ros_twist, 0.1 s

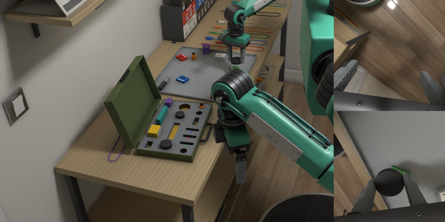R 377 -447 81, -1 0 -100, 90 -44 -1, 49. L 343 490 343, -1 0 -100, -30 95 0, 110. Base. Camera 295 1333 1118, 18 -79 -59, -98 -16 -10

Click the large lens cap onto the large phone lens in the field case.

right_twist: {linear: {x: 0.057, y: 0.280, z: 0.001}, angular: {x: 0.00, y: 0.00, z: 0.00}}
right_gripper: {position: 0.039}
left_twist: {linear: {x: 0.000, y: 0.000, z: 0.000}, angular: {x: 0.00, y: 0.00, z: 0.00}}
left_gripper: {position: 0.110}
cmd_vel: {linear: {x: 0.000, y: 0.000}, angular: {z: 0.00}}
